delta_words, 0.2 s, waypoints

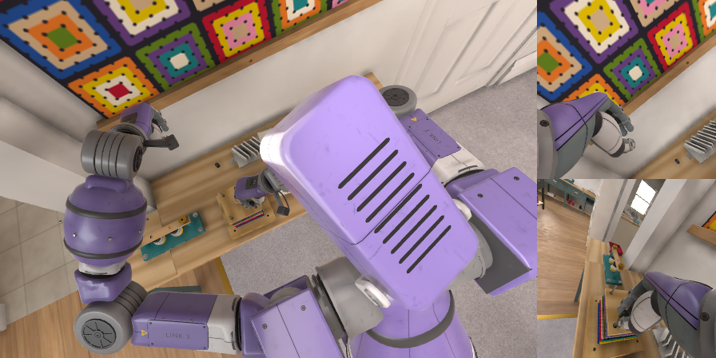R -174 778 209, -9 99 -8, -99 -8 12, 5, tips 14 34 125, 25 54 126, 6 56 125, -10 43 56. L -330 527 313, -7 98 16, 32 17 -93, 11, tips 14 -34 124, 23 -60 125, 7 -60 125, -10 -40 66. Base. Camera 926, -15 93 34, 99 16 0

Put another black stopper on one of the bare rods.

R down 7 away 1 tipaway 0 close 5t504512497i498492497m500496498r500500500 L right 0 close 1t500500500i500500500m500501500r500499499 B500500500
